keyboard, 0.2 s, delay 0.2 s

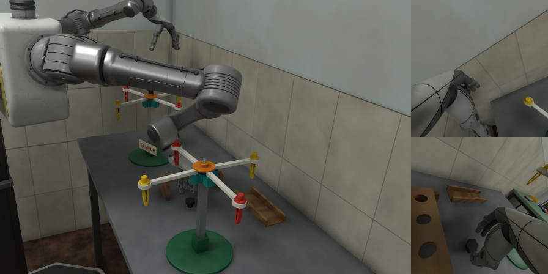R -16 651 1065, 0 100 0, 90 0 -44, 45, tips 14 20 134, 25 82 135, 7 82 135, -11 43 71. L -163 274 1639, 0 100 0, -80 0 -60, 104, tips 9 10 133, 25 -112 135, 7 -113 135, -11 -113 131. Base. Camera 705, 2 39 92, 100 -5 0

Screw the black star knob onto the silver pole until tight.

R> f11 x1 thumb 0 1 0 index 0 -1 0 middle 0 -1 0
